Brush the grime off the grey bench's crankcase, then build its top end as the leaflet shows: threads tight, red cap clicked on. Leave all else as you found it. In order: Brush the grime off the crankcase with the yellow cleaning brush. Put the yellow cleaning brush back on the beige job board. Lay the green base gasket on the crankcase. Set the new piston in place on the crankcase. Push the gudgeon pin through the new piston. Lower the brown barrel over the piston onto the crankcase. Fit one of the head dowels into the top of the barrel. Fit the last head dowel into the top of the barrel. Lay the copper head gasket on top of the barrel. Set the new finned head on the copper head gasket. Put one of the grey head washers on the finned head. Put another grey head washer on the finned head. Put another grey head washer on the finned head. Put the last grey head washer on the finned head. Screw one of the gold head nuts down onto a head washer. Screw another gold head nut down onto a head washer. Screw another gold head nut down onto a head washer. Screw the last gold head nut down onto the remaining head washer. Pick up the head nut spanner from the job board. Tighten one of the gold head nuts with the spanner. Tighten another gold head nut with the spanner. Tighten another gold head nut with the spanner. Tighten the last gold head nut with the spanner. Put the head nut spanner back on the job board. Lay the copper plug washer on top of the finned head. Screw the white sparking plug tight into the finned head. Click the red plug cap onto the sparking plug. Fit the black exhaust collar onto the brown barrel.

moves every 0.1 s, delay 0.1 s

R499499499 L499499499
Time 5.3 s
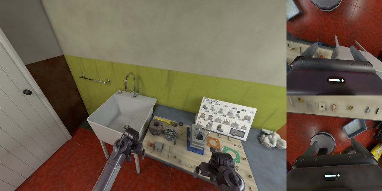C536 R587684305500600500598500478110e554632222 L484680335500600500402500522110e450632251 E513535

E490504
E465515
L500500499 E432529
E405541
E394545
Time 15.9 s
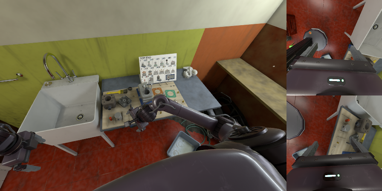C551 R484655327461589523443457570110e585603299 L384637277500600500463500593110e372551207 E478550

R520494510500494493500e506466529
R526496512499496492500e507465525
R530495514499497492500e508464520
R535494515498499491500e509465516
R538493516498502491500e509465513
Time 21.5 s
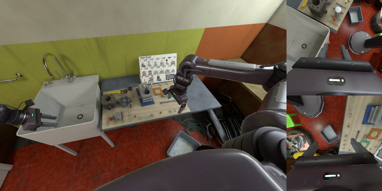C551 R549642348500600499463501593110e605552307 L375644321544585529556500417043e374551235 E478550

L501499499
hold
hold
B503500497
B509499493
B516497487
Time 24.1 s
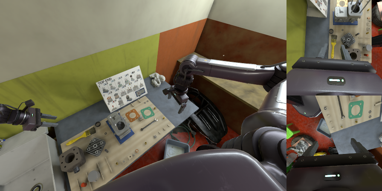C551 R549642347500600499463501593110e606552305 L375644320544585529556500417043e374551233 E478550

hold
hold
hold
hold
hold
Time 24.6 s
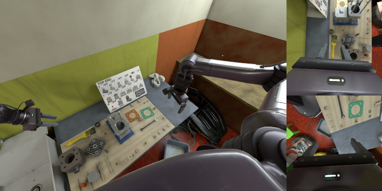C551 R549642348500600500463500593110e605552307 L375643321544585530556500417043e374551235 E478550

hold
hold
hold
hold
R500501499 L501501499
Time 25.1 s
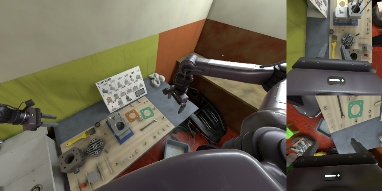C551 R549642348500600499463501593110e605552307 L375644321544585529556500417043e374551235 E478550

R500506499e497507503 L501506499e502508504
R501513499e498514503 L501513499e501515504
R501518499e498518503 L500518499e501519505
R500523499e497520503 L500522499e502521506
R500520499e497518503 L501520499e502520505
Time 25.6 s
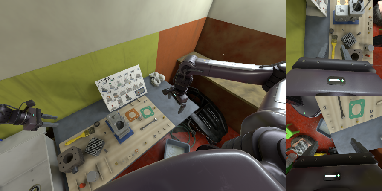C551 R548643348500600499463501593110e605553307 L375645321544585529556500417043e375553235 E478550

R501518499e497519503 L501518499e501520504
R501518499e498519503 L501518498e501520504
R501516499e497517503 L500516498e501518504
R500517499e497517503 L500516499e501518504
R500519498e498520503 L501518499e501521504
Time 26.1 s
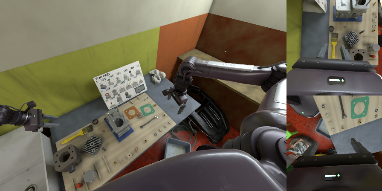C551 R549644348500600499463501593110e605553307 L375645321544585529556500417043e375553235 E478550

R500519499e498521502 L501519499e501521504
R501520499e498521502 L500520499e501522504
R500520499e498522503 L501521499e501523504
R500521499e497522503 L501521499e501523504
R500521499e497522503 L501520499e501523504
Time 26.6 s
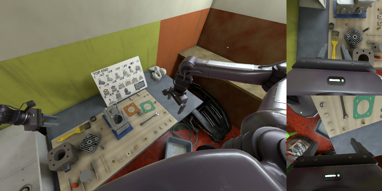C551 R548644348500600499463501593110e605553307 L375645321544585529556500417043e375553236 E478550

R501519499e498521502 L500519499e501521504
R501516499e498520502 L500516498e501520502
R500510499e498516502 L501510498e501516501
hold
R501500499
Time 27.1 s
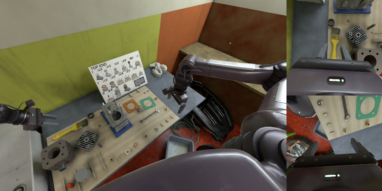C551 R548642348500600499463501593110e605551307 L375643321544585529556500417043e374551235 E478550

hold
hold
R500500499
E503500
E519501
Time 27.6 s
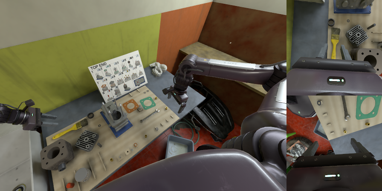C551 R549642348500600499463501593110e605552307 L375643321544585529556500417043e374551235 E478550

E547504
E574506
E587507
E577506
E549504
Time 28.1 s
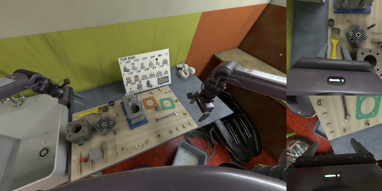C552 R586641324500600499497501600110e625551266 L414643359551585512524500403043e384550278 E498552

hold
hold
hold
hold
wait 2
L501505499
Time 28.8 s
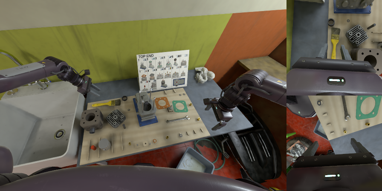C553 R593641317500600499505501600110e627551256 L425643365552585508516500401043e388550288 E503552

L501513499
L501526498
L501536498
L501541498
L501539498
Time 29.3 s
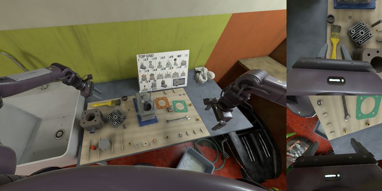C553 R593641317500600499505501600110e627551256 L425656365552585508515499401043e392558292 E503552

L501529498
L501517498
L500507498
hold
hold
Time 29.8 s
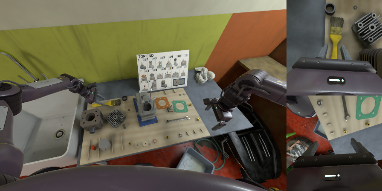C553 R593641317500600499505501600110e627551256 L426668365552585508516500401043e394564293 E503552

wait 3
L499499499
hold
L500499499
hold
hold
L501502497
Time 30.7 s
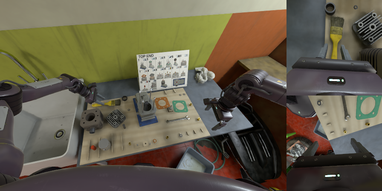C553 R593641317500600499505501600110e627551256 L425668365552585508516500401043e394564293 E503552

L502505496501501500500
L502510496
L501513498
L500511498
L500507498
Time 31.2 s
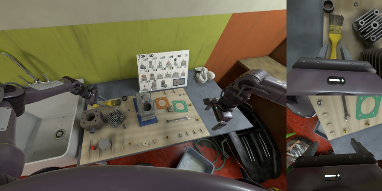C553 R593641317500600499505501600110e627551256 L426673364552585508515500401043e396567294 E503552

L500504499
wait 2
L500499499500500500460
L500499499500500500460
L500499499500500500460
hold
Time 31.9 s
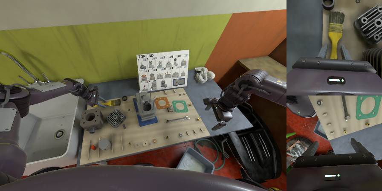C553 R593641317500600499505501600110e627551256 L426675364552585508515500401043e397568294 E503552

hold
L500499499500500500464
hold
hold
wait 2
L500492498
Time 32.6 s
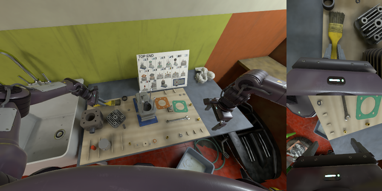C553 R593641317500600499505501600110e627551256 L426675364552585508515500401017e397568294 E503552

L502484498
L509474499499500503500
L518467499498499506500
L531462499498498510500
L541461499497498513500
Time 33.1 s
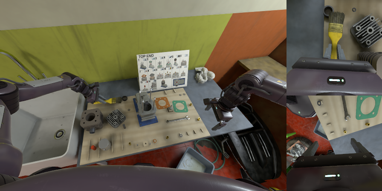C553 R593641317500600499505501600110e628551256 L430664364548587507515500401017e394560293 E503552

L545461500496498514500
L545462500496498514500
L544461499497498514500
L544461499497498515500
L546465499497498515500
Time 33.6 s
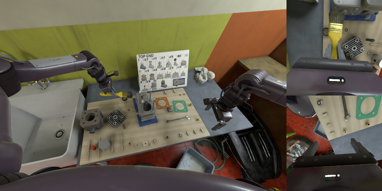C553 R593641317500600499505501600110e627551256 L456641364521598503521498402017e408544303 E503552

L548470499497498514500
L546480499497498513500
L542489499498498511500e566492512
L529495499499499508500e552493505
L517497499500499504500e533496501
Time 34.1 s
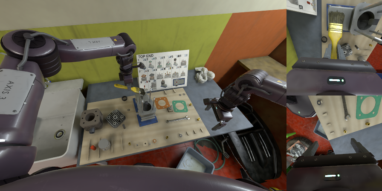C553 R593642317500600499505501600110e627551255 L481630364496600498525499403017e439537311 E503552

L506499499
L500500499500500500500
hold
L499500498
hold
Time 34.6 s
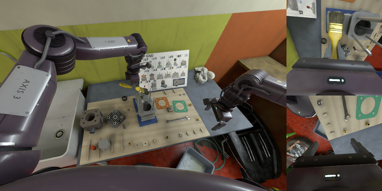C553 R593641317500600499505501600110e627551256 L484629365493600497525499403017e443537311 E503552

L500503495500500501500
L499507491500500502500
L499511488500501503500
L499513488500500503500
L499512492
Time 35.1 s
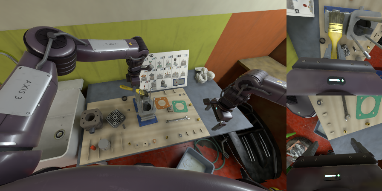C553 R593641317500600499505501600110e627551256 L484633361490599497525500403017e443538312 E503552

L498508497
L498504498
hold
hold
hold
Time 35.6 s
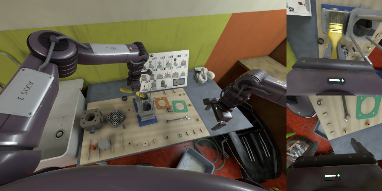C553 R593641317500600499505501600110e627551256 L484636360490599498525500403017e443539312 E503552

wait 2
L495502497
L489502495
L480501494
L474501492
L471501491
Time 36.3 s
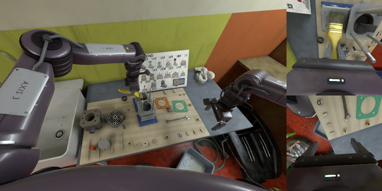C553 R593642317500600499505501600110e627551256 L479636359490600498525500403017e435538311 E503552

L470502492
L475501493
L483501494
L497501498
L512501502
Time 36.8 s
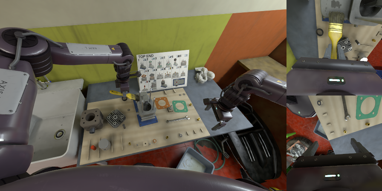C553 R593641317500600499505501600110e627551256 L469636356491600498525500403017e427537310 E503552

L522502504
L525502505
L524502506
L523502507
L515502511
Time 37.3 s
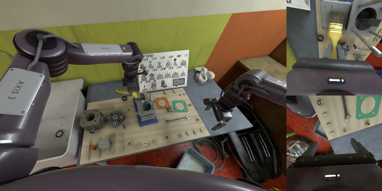C553 R593642317500600499505501600110e627551256 L481636360490599498525500403017e441540312 E503552

L502502517
L489501516
L478501506500500502500
L472501497
L470501493
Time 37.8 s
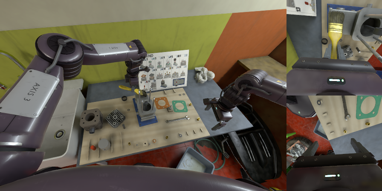C553 R593642317500600499505501600110e626551256 L478636366490600498525500403017e440540312 E503552

L470501491
L471502491
L479502493
L492501497
L506501500
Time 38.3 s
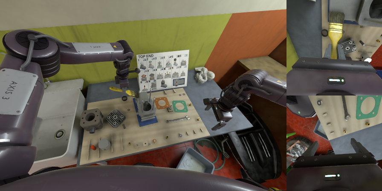C553 R593641317500600499505501600110e627551256 L467636364491600498525500403017e431539311 E503552

L518501503
L524502505
L525502505
L522501504
L517501503
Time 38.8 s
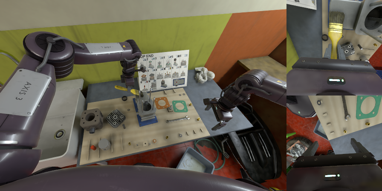C553 R593642317500600499505501600110e627551256 L478636367490599498525500403017e444541312 E503552

L510501501
L503501499
hold
hold
L498495498
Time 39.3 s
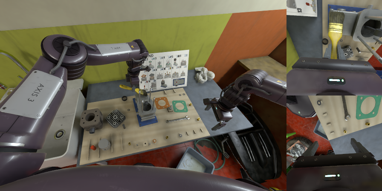C553 R593641317500600499505501600110e627551256 L482636368490599497525500403017e448542312 E503552

L496489498
L485486497501501497500
L470489496501501493500
L457501495501502489500
L449514495502502486500
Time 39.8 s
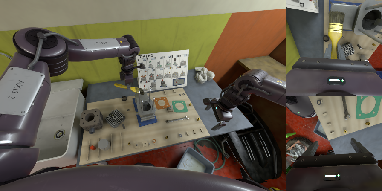C553 R593641317500600499505501600110e626551256 L470633367498600499523500403017e429538310 E503552

L450526496502502485500
L455534496502502486500
L458538496503503487500
L458538496503503486500
L457537496503502486500
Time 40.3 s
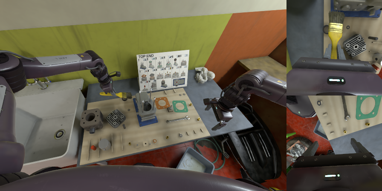C553 R593641317500600499505501600110e627551255 L448649365522597503518498402017e406546302 E503552

L457536496504502487500
L461532496503502488500
L467527497503501490500
L478518498502501493500
L488510498501500496500
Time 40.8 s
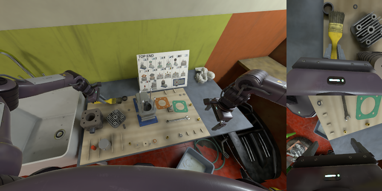C553 R594641317500600499505501600110e628551256 L427668364545589507515500401017e395561294 E503552

L496504498501500498500
hold
L500499499
hold
hold
L500500499500500499500
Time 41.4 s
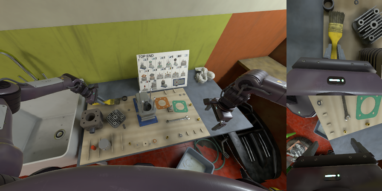C553 R593641317500600499505501600110e627551256 L425669364546588507515500401017e395562294 E503552

L501502499500500497500
L501504500500500497500
L501505500500500497500
L501505500
L501507498
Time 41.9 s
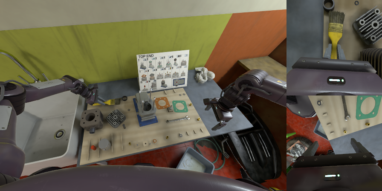C553 R593641317500600499505501600110e627551256 L426672364550586507515499401017e396565294 E503552

L500506499
L500505499
L500503499
hold
hold
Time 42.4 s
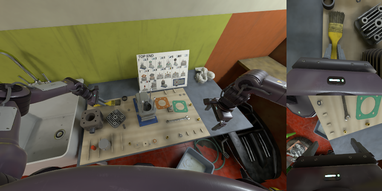C553 R593641317500600499505501600110e627551256 L426675364550586507515500401017e397567295 E503552

L500499498500500500525
hold
L500499499
hold
hold
hold
